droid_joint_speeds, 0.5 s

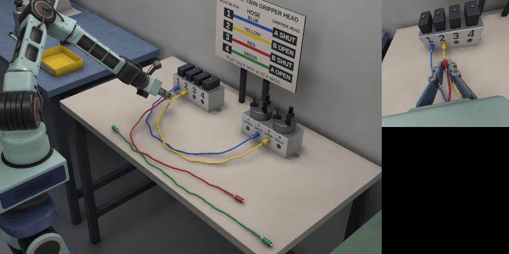R joints -54 64 -51 108 -36 -35 -106, 681 164 82, 72 15 -68, 20 -98 0, 14. Torso joints 439. Base. Camera -407 -1231 1156, 54 62 -57, 75 -66 0

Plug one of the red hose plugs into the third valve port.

[0.20, 0.23, 0.07, -0.44, 0.16, 0.35, 0.18, 1.00, 0.000, 0.000, 0.000, 0.000]
